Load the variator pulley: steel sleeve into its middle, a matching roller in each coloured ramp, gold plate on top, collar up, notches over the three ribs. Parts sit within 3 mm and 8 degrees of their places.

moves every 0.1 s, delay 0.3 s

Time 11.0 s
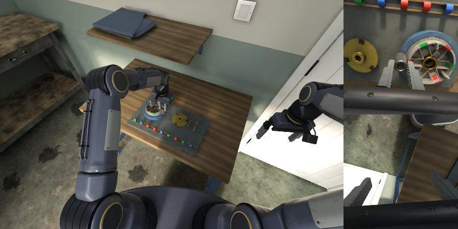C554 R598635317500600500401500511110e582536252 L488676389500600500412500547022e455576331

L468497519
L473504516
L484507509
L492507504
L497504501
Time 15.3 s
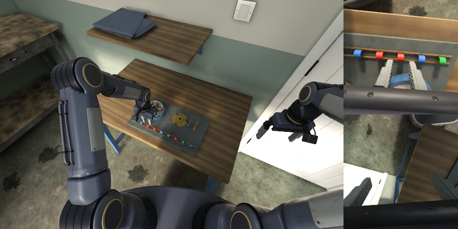C554 R598635318500600500401500511110e582536252 L467685370500600500412500547028e441567325

L501512500
L500513500
L500510500500500500480
L500507499
L500503499
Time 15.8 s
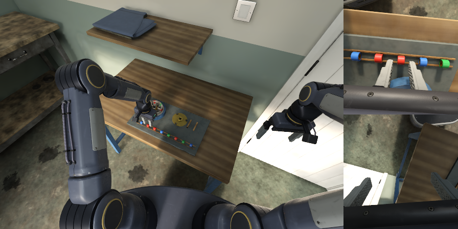C554 R598635318500600500401500511110e582536252 L467688371500600500412500547028e442569326

hold
hold
hold
hold
L499499499500500500495
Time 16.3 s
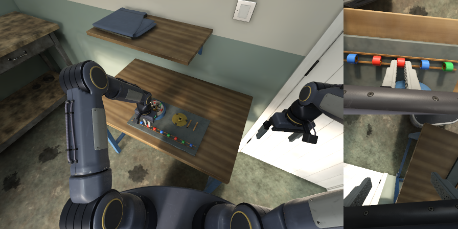C554 R598635318500600500401500511110e582536252 L467691371500600500412500547013e442571328

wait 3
L500495499
L500490500
L501481502500498500500
L501474505500495500500
L503468516500490500500
L505468527500487500500
L508474537500485500500
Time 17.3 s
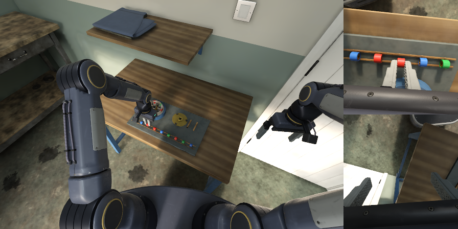C554 R598635318500600500401500511110e582536252 L467687371500600500411500546013e442569326

L509483544500484500500
L509492546500484500500
L509499545501484500500
L507504538501485500500
L505508529501486500500
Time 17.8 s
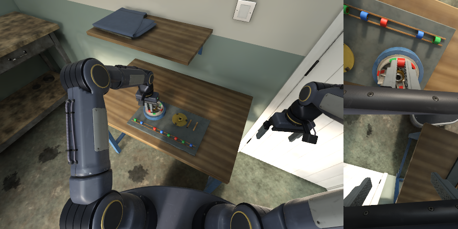C554 R598635318500600500401500511110e582536252 L470673387500600499403500523013e446569327

L503509518501490500500
L501508508501495500500
hold
hold
L500499499
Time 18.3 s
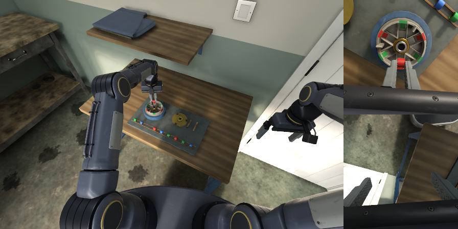C554 R598635317500600500401500511110e582536252 L474675405500600499400500498013e454586335

L500500499
hold
hold
L499507499
L499514499
L499517499
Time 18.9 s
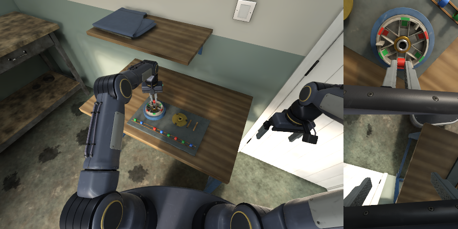C554 R598635317500600500401500511110e582536252 L474676406500600500400500497013e455587336

L500513500
L500509500
L500504499500500500510
L500501499500500500503
hold
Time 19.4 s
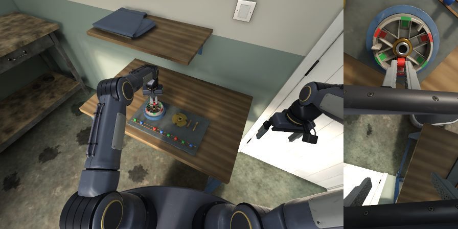C554 R598635317500600500401500511110e582536252 L474683406500600500400500497013e455591337

hold
hold
hold
hold
hold
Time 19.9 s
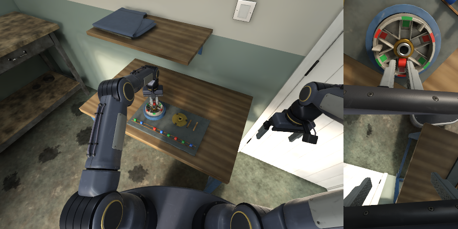C554 R598635317500600500401500511110e582536252 L474684406500600500400500497016e455592337

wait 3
L500500498
hold
L500499499
hold
hold
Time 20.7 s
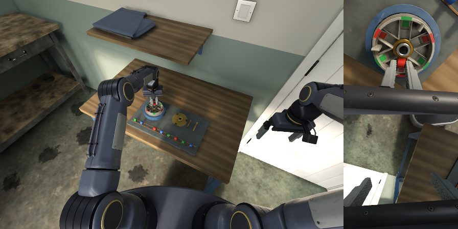C554 R598635317500600500401500511110e582536252 L474684406500600500400500497016e455592337

L500499499
L500495499
L500490499
L499482498
L496476496500501500512
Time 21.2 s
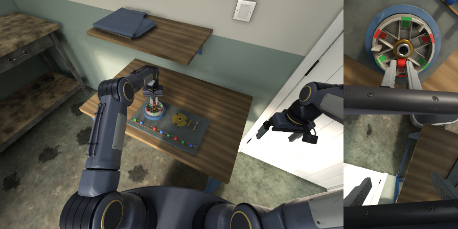C554 R598635317500600500401500511110e582536252 L475684406500600500400500497016e455592337

L484480485500504500500
L472489473500508500500
L464499467500513500500
L462506466500517500500
L464510467500519500500
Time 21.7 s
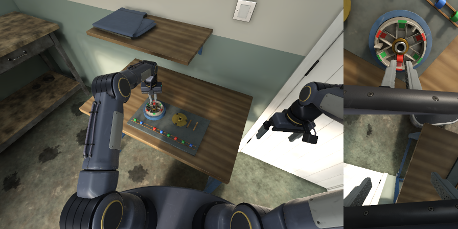C554 R598635317500600500401500511110e582536252 L472676403500600500400500499016e452584334

L468512469500519500500
L472514474500519500500e473497492
L479514481500518500500
L487512488499513500500
L494509494499506500500
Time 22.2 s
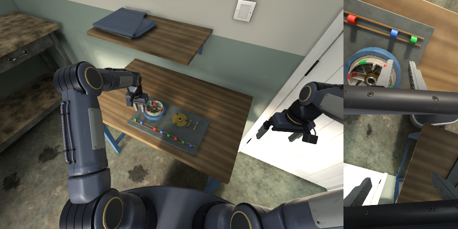C554 R598635318500600500401500511110e582536252 L453679386500600500404500529028e437571327

L498505497500502500500
hold
hold
hold
L500505500
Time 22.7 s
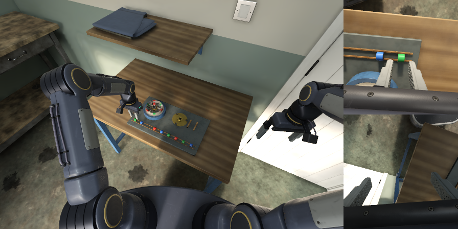C554 R598634318500600500401500511110e582536252 L447685381500600500412500547028e431572326

L500511501
L500513501
L500510500500500500481
L500506499
L500503499
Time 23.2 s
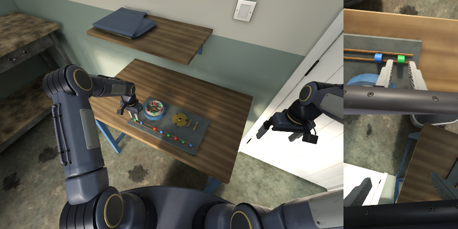C554 R598634318500600500401500511110e582536252 L447688381500600500412500547028e431574327

L500501499
hold
hold
hold
L500500499500500500495
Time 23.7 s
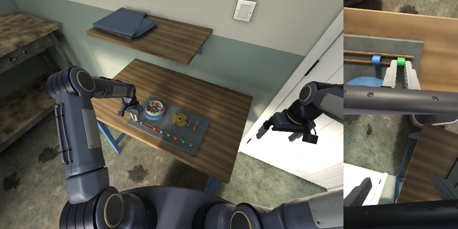C554 R598634318500600500401500511110e582536252 L447690381500600500412500547013e431576328

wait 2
L500495499
L500489499
L503480501500502500500
L508472504500505500500
L518468511500509500500
L528470518500513500500
L537476523500516500500
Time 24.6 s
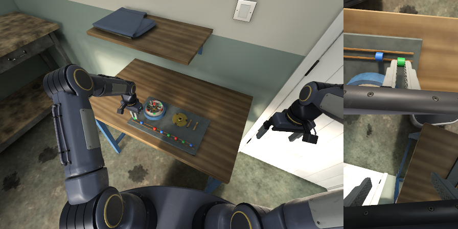C554 R598634318500600500401500511110e582536252 L448685382500600500413500549013e431573327

L542483526500516500500
L543492526500516500500
L542498526501516500500
L535504522501516499500
L527507517501515499500
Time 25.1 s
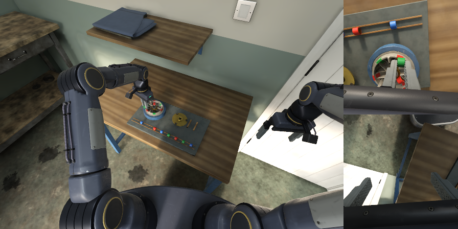C554 R598634318500600500401500511110e582536252 L466672393500600499428500569013e439574329

L517509510501510500500
L508508504500504500500
L502504501
hold
L499499499501500500500
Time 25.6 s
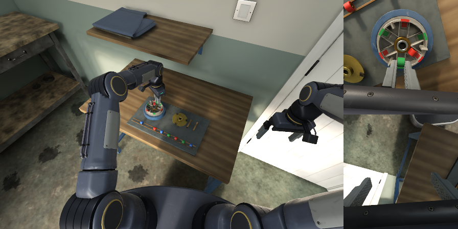C554 R598634317500600500401500511110e582536252 L481675402500600500446500584013e451586335

hold
hold
L499507500
L499514500
L499516499
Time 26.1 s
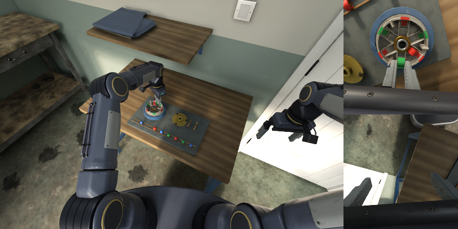C554 R598634317500600500401500511110e582536252 L481676402500600500447500585013e452587336

L499513499
L499508499
L499504499500500500510
L499502499500500500503
hold
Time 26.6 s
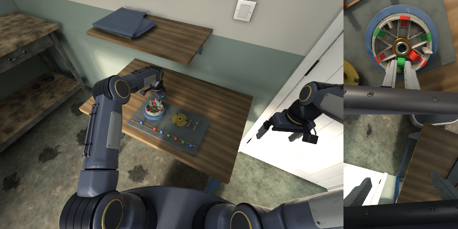C554 R598634317500600500401500511110e582536252 L481683402500600500447500585013e452591337

hold
hold
hold
hold
hold
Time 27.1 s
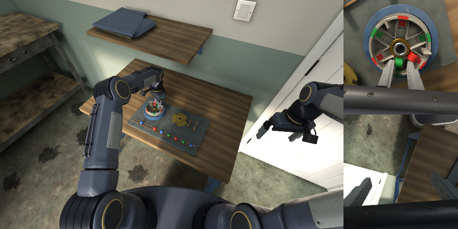C554 R598634317500600500401500511110e582536252 L481684402500600500447500585017e452591337

hold
hold
L499495500
L499489499500500500512
L500480497500498500500
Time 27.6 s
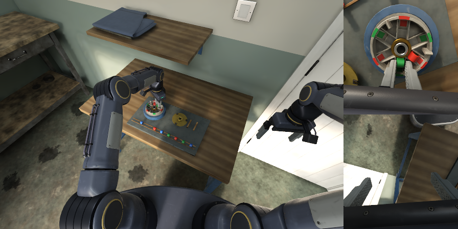C554 R598634317500600500401500511110e582536252 L481684402500600500447500585016e452592337

L499476492500495500500
L498481477500491500500
L496491460500487500500
L495500450500484500500
L494505449500484500500
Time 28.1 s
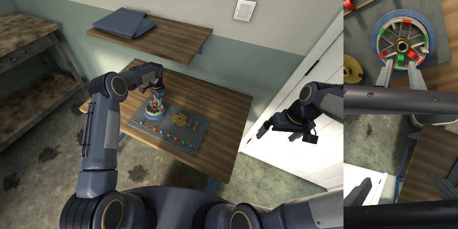C554 R598634317500600500401500511110e582536252 L480676400500600500442500582028e451586335

L494510450499484500500
L495513453499484500500
L496515461500484500500
L496515470500485500500
L498512481499490500500
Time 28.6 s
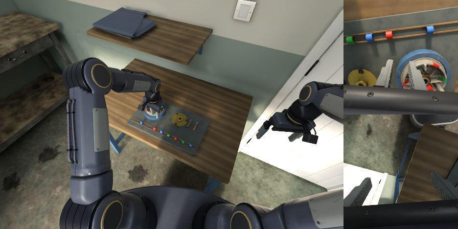C554 R598634318500600500401500511110e582536252 L478678375500600500422500562028e446568326

L499509490
L499504497500499500500
L499501499e496502502
hold
hold
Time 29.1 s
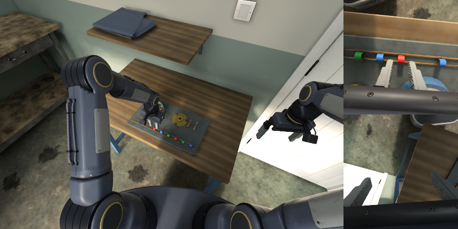C554 R598634318500600500401500511110e582536252 L476684364500600500412500547028e449564324

L500506499
L500512500
L499513500
L499510499500500500481
L499506499
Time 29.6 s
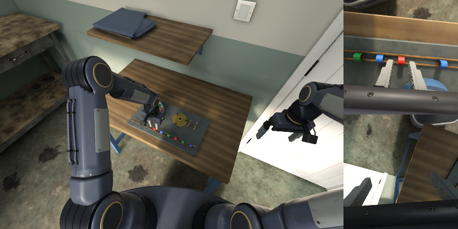C554 R598635318500600500401500511110e582536252 L477687364500600500412500547028e448565325

L500503500
hold
hold
hold
hold
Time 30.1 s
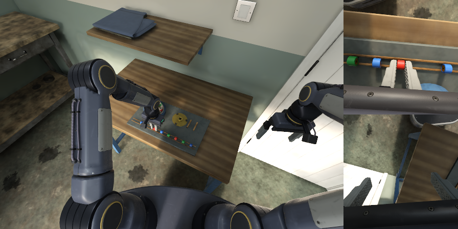C554 R598635318500600500401500511110e582536252 L476691364500600500412500547013e449569327

L500499499500500499495
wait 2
L499495499
L499489500500501500500
L498479503500504500500
L497472509500508500500
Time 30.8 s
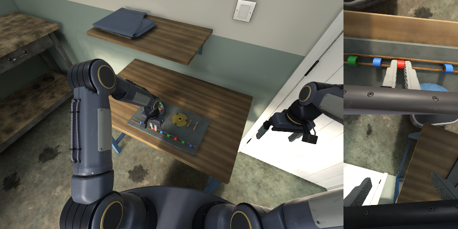C554 R598635318500600500401500511110e582536252 L477691364500600500412500547013e449569327

L493469522500513500500
L489471534500517500500
L486478544500519500500
L486488546501519500500
L487497542501519500500
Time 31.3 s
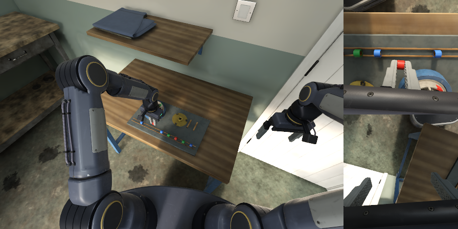C554 R598635318500600500401500511110e582536252 L475680369500600500417500556013e444565324

L490503533501518500500
L494507520501513500500
L497507509500506500500
L499504503
hold
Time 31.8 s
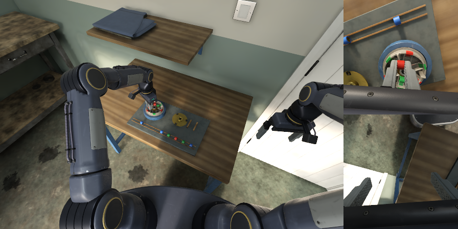C554 R598635318500600500401500511110e582536252 L469674391500600500442500581013e440575330

L500500499501500500500
hold
hold
L499506500500502500500
L499514500500503500500
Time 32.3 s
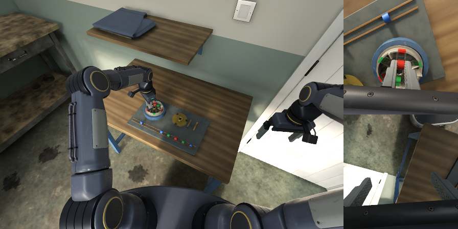C554 R598635317500600500401500511110e582536252 L468677394500600500446500584013e440579332

L499517499
L499514499
L500508499
L500504499500500500510
L499501500500500500503
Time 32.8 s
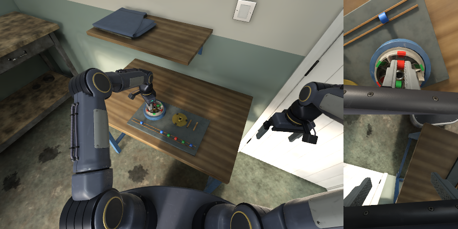C554 R598635317500600500401500511110e582536252 L468681394500600500449500586013e441582333

hold
hold
hold
hold
hold
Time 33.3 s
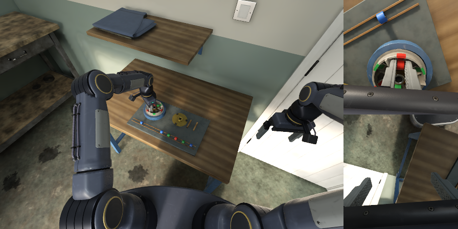C554 R598635317500600500401500511110e582536252 L468684394500600500449500586021e441583334

hold
hold
L500494499
L500489499500500500512
L501481498500499500500
L503476494500497500500
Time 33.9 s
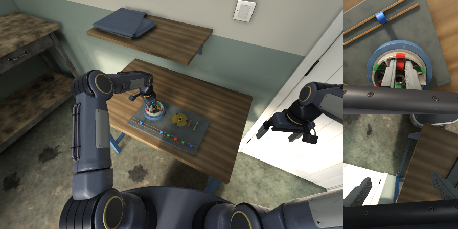C554 R598635317500600500401500511110e582536252 L468684394500600500449500586016e441583334

L513479480500492500500
L523487467500488500500
L529496459500486500500
L530501458500485500500
L529505458500485500500
